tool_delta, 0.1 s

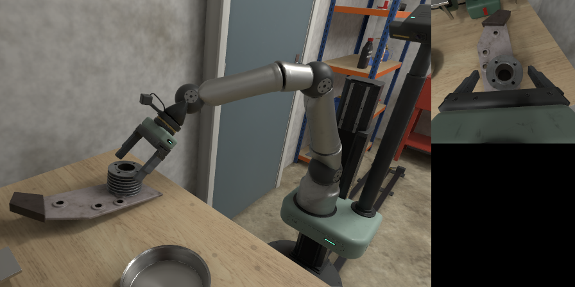R -183 387 608, -61 66 -44, -59 0 81, 110. Base. Camera 471, 4 46 89, 100 -8 0

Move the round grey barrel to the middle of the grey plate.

R500501495500500500500 B500500500
